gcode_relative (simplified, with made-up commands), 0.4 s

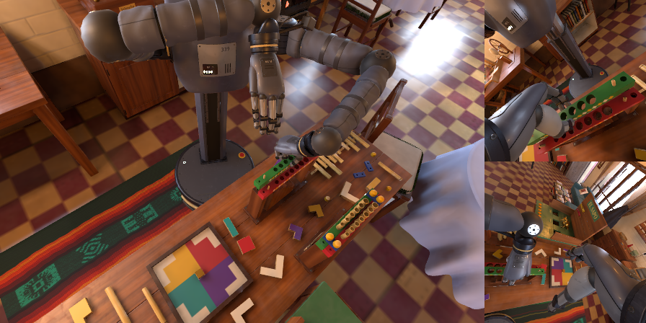R 434 78 1265, 0 0 -100, 100 0 0, 96, tips 15 -12 123, 21 106 124, 4 106 125, -13 107 122, -28 104 102. L 442 187 1026, 9 5 -99, 87 48 10, 21, tips 15 -27 124, 24 -63 125, 6 -64 125, -10 -42 56, -22 -41 51. Base. Camera 849 -106 1730, -51 17 -84, 20 98 8

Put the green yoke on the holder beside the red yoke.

T2 G91 G1 X-1.6 Y0.0 Z-9.1 A-0.4 B1.5 C0.0 S6.4
